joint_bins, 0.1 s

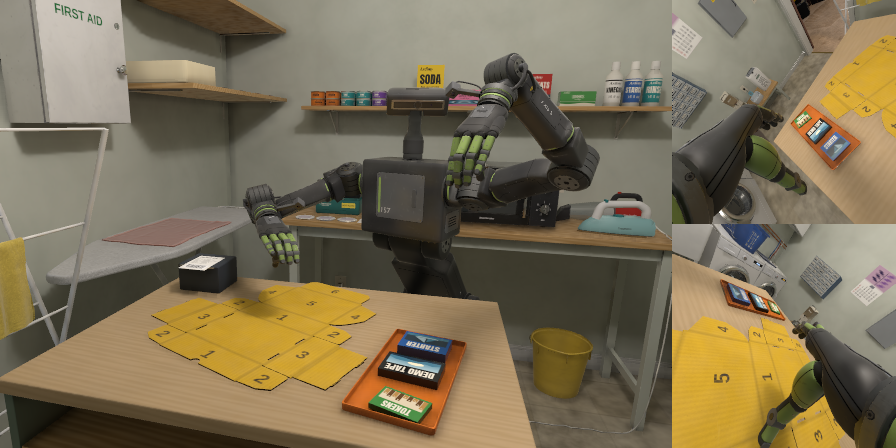R joints 63 37 -52 95 82 -56 -15, 555 -63 104, 17 29 -94, 48 81 34, 96, tips 15 -36 106, 21 130 107, 4 130 108, -13 131 104, -30 122 87. L joints 121 59 -79 86 89 -94 22, 496 352 351, 1 0 -100, -100 8 -1, 96, tips 15 12 123, 21 -106 124, 4 -106 125, -13 -107 122, -28 -104 102. Torso joints 366. Base. Camera 1331 649 445, -79 -57 -21, -59 81 1

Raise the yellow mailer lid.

128 128 128 128 128 128 128 255 128 128 128 128 128 128 128 128 128 128 128 128 128 128 128 117 122 135 123 129 137 116 255 128 128 128 128 128 128 128 128 128 128 128 128 128 128 128 128 128 128 128
